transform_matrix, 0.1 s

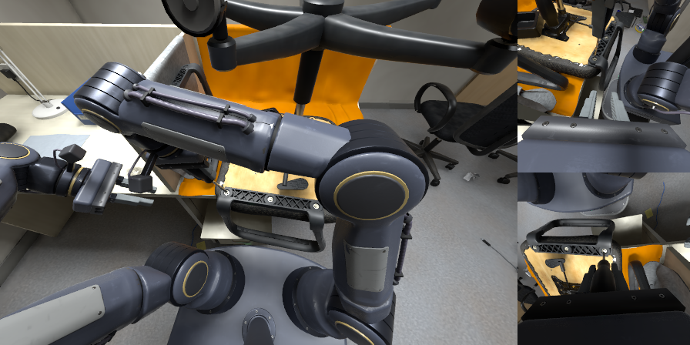R 261 178 226, 17 -21 -96, -3 98 -22, 27. L 204 318 182, 20 -74 -65, -97 -26 0, 26. Base. Head 9 54. Camera 42 13 572, 57 9 -81, 15 -99 0
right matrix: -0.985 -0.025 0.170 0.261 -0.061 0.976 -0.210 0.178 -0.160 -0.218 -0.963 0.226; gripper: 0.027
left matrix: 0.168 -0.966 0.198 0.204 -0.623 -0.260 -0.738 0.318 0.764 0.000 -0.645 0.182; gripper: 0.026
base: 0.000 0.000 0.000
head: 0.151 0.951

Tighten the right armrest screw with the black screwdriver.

right matrix: -0.901 -0.397 0.173 0.261 -0.427 0.880 -0.208 0.176 -0.069 -0.261 -0.963 0.227; gripper: 0.000
left matrix: 0.168 -0.966 0.198 0.204 -0.624 -0.260 -0.737 0.318 0.763 0.001 -0.646 0.183
head: 0.149 0.951
